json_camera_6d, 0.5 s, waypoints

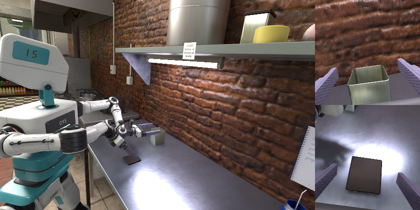R -178 298 1038, 44 70 56, 59 25 -77, 128. L -20 180 1266, 89 -7 46, 46 26 -85, 128. Camera 1522, 7 -96 -26
{"right": {"position": [-0.178, 0.298, 1.038], "rotation": [0.678, -0.670, 0.304, 0.591, 0.250, -0.767], "gripper": 0.128}, "left": {"position": [-0.020, 0.180, 1.266], "rotation": [0.063, -0.962, -0.265, 0.457, 0.264, -0.849], "gripper": 0.128}}

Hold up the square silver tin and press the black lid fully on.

{"right": {"position": [-0.166, 0.339, 1.063], "rotation": [0.677, -0.671, 0.303, 0.591, 0.250, -0.767], "gripper": 0.128}, "left": {"position": [0.014, 0.232, 1.303], "rotation": [0.071, -0.962, -0.263, 0.457, 0.266, -0.849], "gripper": 0.128}}
